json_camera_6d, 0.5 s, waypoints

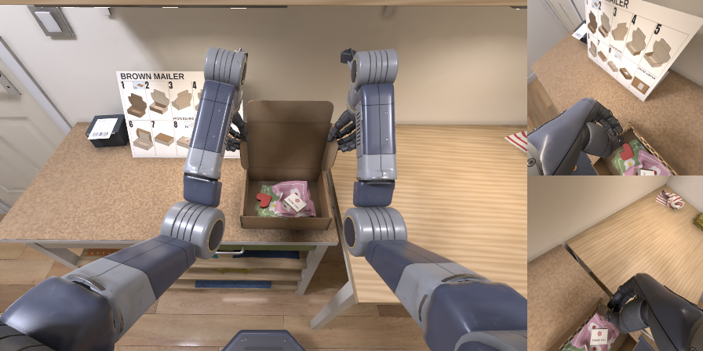R 195 -101 664, -48 49 73, 85 5 52, 1, tips 16 36 125, 21 51 124, 5 52 126, -13 49 121, -27 49 110. L -62 -102 666, 48 50 72, 84 -4 -54, 0, tips 15 -36 124, 21 -51 124, 4 -52 125, -13 -49 122, -28 -50 109. Base. Head 0 51. Camera 1479, 0 -63 -78
{"right": {"position": [0.195, -0.101, 0.664], "rotation": [-0.216, -0.872, 0.439, 0.850, 0.054, 0.524], "gripper": 0.001, "thumb": [0.016, 0.036, 0.125], "index": [0.021, 0.051, 0.124], "middle": [0.005, 0.052, 0.126], "ring": [-0.013, 0.049, 0.121], "little": [-0.027, 0.049, 0.110]}, "left": {"position": [-0.062, -0.102, 0.666], "rotation": [0.240, -0.867, 0.436, 0.842, -0.038, -0.538], "gripper": 0.000, "thumb": [0.015, -0.036, 0.124], "index": [0.021, -0.051, 0.124], "middle": [0.004, -0.052, 0.125], "ring": [-0.013, -0.049, 0.122], "little": [-0.028, -0.050, 0.109]}, "base": [0.000, 0.000, 0.000], "head": [-0.001, 0.891]}

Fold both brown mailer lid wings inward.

{"right": {"position": [0.185, -0.082, 0.656], "rotation": [0.148, -0.924, 0.353, 0.818, 0.315, 0.481], "gripper": 0.000, "thumb": [0.018, 0.057, 0.117], "index": [0.020, 0.046, 0.122], "middle": [0.005, 0.045, 0.123], "ring": [-0.012, 0.047, 0.120], "little": [-0.028, 0.050, 0.109]}, "left": {"position": [-0.051, -0.083, 0.657], "rotation": [-0.129, -0.925, 0.358, 0.818, -0.303, -0.489], "gripper": 0.000, "thumb": [0.017, -0.057, 0.116], "index": [0.020, -0.046, 0.123], "middle": [0.004, -0.046, 0.122], "ring": [-0.012, -0.046, 0.121], "little": [-0.028, -0.051, 0.109]}, "base": [0.000, 0.000, 0.000], "head": [-0.001, 0.888]}
